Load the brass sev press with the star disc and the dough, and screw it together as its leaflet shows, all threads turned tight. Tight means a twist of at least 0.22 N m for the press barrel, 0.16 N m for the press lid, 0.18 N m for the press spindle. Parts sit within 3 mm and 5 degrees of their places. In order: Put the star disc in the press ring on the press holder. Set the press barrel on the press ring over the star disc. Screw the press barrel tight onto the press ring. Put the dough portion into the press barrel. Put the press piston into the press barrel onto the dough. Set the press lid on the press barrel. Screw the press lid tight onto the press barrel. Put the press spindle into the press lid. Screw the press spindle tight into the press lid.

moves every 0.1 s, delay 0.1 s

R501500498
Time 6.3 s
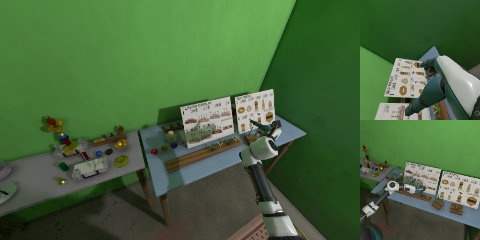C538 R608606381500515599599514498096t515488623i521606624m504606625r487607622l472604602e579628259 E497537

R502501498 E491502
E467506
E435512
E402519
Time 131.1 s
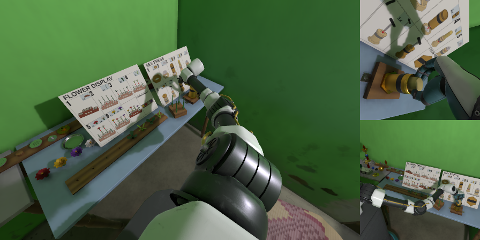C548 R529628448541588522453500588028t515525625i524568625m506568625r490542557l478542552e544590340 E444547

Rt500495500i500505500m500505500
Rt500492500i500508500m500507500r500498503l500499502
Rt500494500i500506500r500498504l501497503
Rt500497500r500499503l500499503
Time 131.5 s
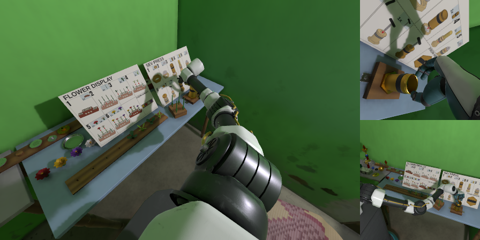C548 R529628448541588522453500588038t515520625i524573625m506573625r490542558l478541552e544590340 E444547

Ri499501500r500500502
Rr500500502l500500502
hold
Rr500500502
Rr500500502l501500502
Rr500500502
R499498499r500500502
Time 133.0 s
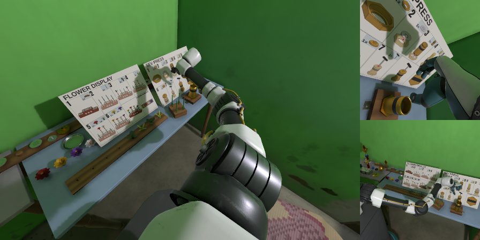C548 R510610445521593530451484585045t515517625i523577625m506576625r490541566l478539559e548585341 E444547

R451469484504495513500
R453468481504494511500
R454468477503494509500
R455467474503494508500
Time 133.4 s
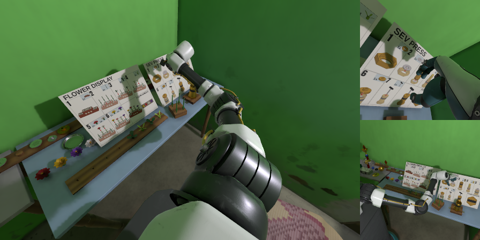C548 R490597439503593535449471581045t515517625i523577625m506576625r490541566l478539559e547585341 E444547

R458469472502493506500
R462470472502493505500
R466473473502494504500
R470475475502495504500
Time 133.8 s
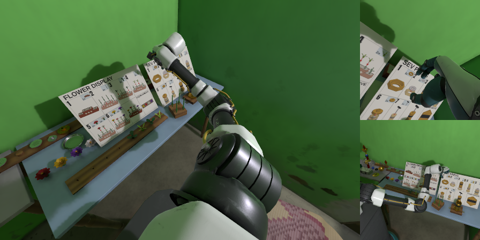C548 R475586430493592538445465576045t515517625i523577625m506576625r490541566l478539559e541588342 E444547

R475480478502496503500
R480484482502497503500
R487491488501498502500
hold
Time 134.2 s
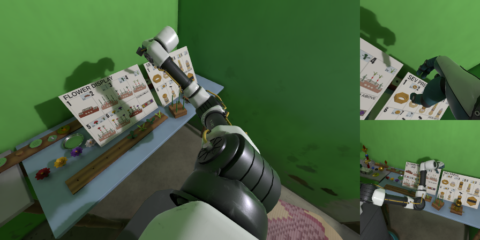C548 R464576421486590540442459571045t515517625i523577625m506576625r490541566l478539559e534591342 E444547

hold
hold
hold
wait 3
B501500504
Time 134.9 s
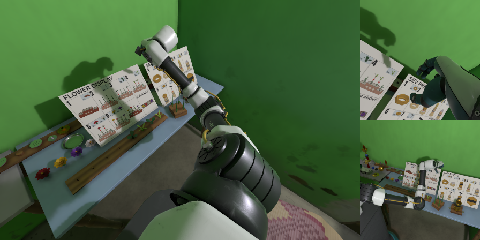C548 R463576421486590540442459571045t515517625i523577625m506576625r490541566l478539559e532591342 E444547

B504500514
B508500529
R498502500 B512500543
B515500554
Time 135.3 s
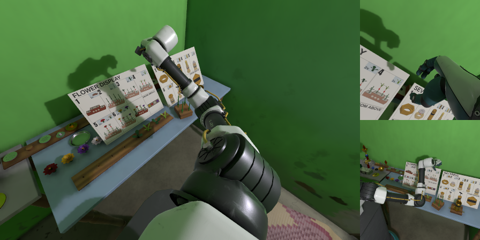C548 R463576420485590540442459571045t515517625i523577625m506576625r490541566l478539559e532591342 E444547

B518501563
B520501570
B521501571
R499497494 B521502570
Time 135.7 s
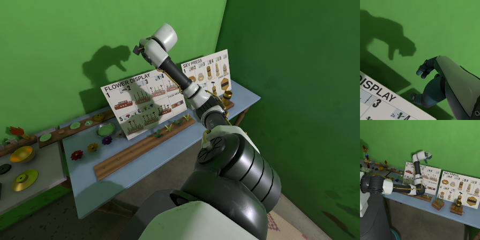C549 R462575416486590540442459571045t515517625i523577625m506576625r490541566l478539559e537590335 E444547

B519501564
B515500555
B512500543
B508500529
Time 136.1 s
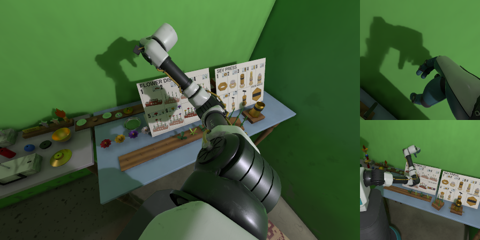C549 R463576416486591540442460571045t515517625i523577625m506576625r490541566l478539559e537590335 E444547

B504500513
hold
hold
hold
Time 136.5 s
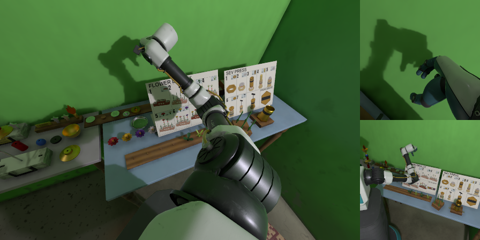C549 R463575416486590540442459571045t515517625i523577625m506576625r490541566l478539559e534590337 E444547

hold
hold
hold
hold
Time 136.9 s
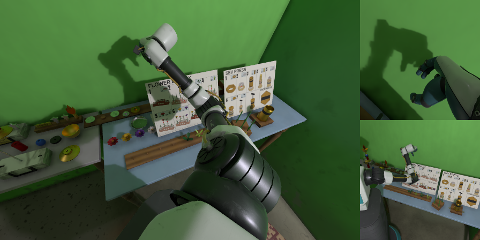C549 R463576416486590540442459571045t515517625i523577625m506576625r490541566l478539559e533590337 E444547

R491509494500500501500t500504500i500497500m500497500
R480520491499499502500t500506500i500495500m500496500
R468531488498498502500m501496500
R463535486498498502500t500505499i500495500m501496500
